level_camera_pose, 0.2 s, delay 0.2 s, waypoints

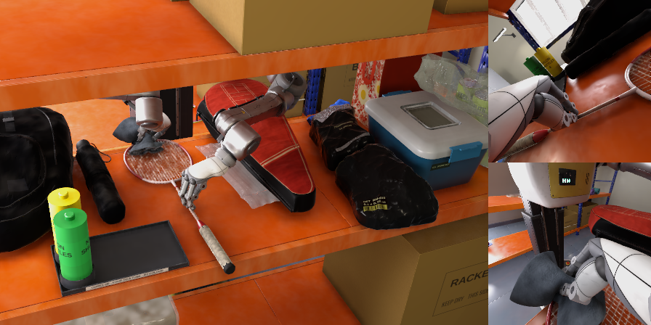R -263 1029 1693, -43 86 29, 58 1 82, 9, tips 15 26 134, 25 51 135, 7 52 135, -11 47 128. L -100 1038 1363, -24 96 -14, 80 28 53, 0, tips 18 -46 134, 25 -55 136, 7 -55 136, -11 -51 131. Base. Camera 1064, 3 55 83, 100 -5 0
R434757673457586529558501582009t500500500i500500500m500500500r500500500 L475759591476596486580528553000t500500500i500500500m500500500r500500500 B500500500

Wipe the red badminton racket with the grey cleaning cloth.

R454757673462588529561500579001t506549478i493476486m498485492r500500501 L475761591476596486580527553000t500496498i498506498m499505498
